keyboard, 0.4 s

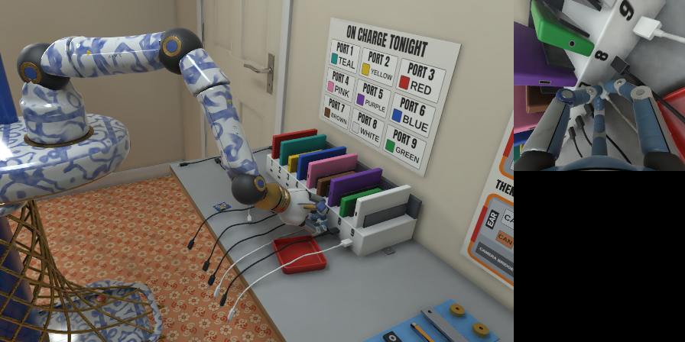R 183 555 790, 74 56 38, -50 83 -24, 8, tips 0 -3 144, 14 9 146, -14 8 146. Base. Camera 1367, 2 47 88, 100 -4 0

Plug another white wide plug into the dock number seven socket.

> a1 z5 thumb 0 -3 0 index 2 1 1 middle -2 1 1
